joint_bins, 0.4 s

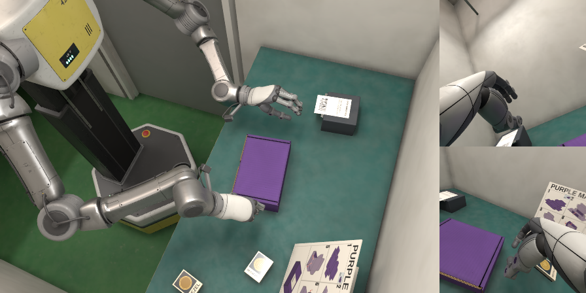R joints 34 40 -40 94 41 -54 47, 717 -198 129, -2 34 -94, 100 8 1, 11, tips 17 32 122, 18 70 124, 7 47 80, -11 43 71. L joints 31 26 -56 75 -67 -55 118, 751 118 168, 85 1 -52, -52 -12 -85, 39, tips 14 -23 134, 26 -78 135, 7 -78 135, -11 -44 71. Torso joints 838. Base. Camera 918 -521 1188, -29 39 -87, 91 39 -13

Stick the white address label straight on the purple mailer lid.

128 128 128 128 128 128 128 26 128 128 128 128 128 128 128 128 128 128 128 128 95 123 194 112 79 186 130 96 128 128 128 128 128 128 128 128 128 128 128 128 128 128 128 128
